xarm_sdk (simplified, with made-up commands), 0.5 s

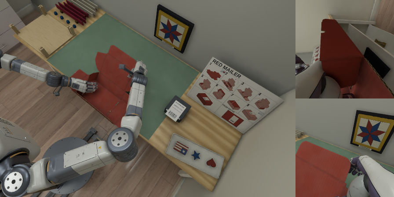R 723 -146 969, 1 51 -86, 99 14 9, 70, tips 15 5 124, 21 90 125, 4 89 125, -12 90 122, -27 88 109. L 536 56 819, 74 -4 -67, 3 100 -3, 51, tips 15 -14 124, 21 -79 125, 4 -80 125, -13 -81 122, -27 -82 110. Base. Camera 313 -511 1837, 34 20 -92, 60 -80 5
right.set_servo_cartesian([723.0, -146.1, 968.7, 173.9, -29.9, 100.9])
right.set_gripper_position(617)
right.move_thumb(15.0, 4.8, 124.1)
right.move_index(20.9, 89.6, 125.2)
right.move_middle(3.9, 89.5, 125.1)
right.move_ring(-12.3, 90.2, 121.6)
right.move_little(-26.6, 88.3, 109.4)
left.set_servo_cartesian([535.9, 55.9, 818.9, -177.7, 48.1, -179.9])
left.set_gripper_position(451)
left.move_thumb(15.0, -14.0, 123.7)
left.move_index(21.1, -79.5, 125.4)
left.move_middle(4.0, -80.4, 125.4)
left.move_ring(-12.5, -80.6, 121.7)
left.move_little(-27.3, -82.2, 109.6)
base.move(0.0, 0.0, 0.0)

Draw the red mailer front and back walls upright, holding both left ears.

right.set_servo_cartesian([625.9, -145.4, 1033.0, 171.1, -32.6, 103.8])
right.set_gripper_position(619)
right.move_thumb(14.9, 5.1, 124.1)
right.move_index(21.0, 89.5, 125.2)
right.move_middle(3.8, 89.3, 125.0)
right.move_ring(-12.4, 90.3, 121.6)
right.move_little(-27.4, 91.5, 108.1)
left.set_servo_cartesian([536.6, 59.0, 805.5, -180.4, 47.5, -181.4])
left.set_gripper_position(413)
left.move_thumb(15.0, -16.9, 124.2)
left.move_index(22.7, -77.0, 125.4)
left.move_middle(4.0, -76.4, 124.9)
left.move_ring(-12.5, -74.6, 121.7)
left.move_little(-27.3, -77.7, 109.5)
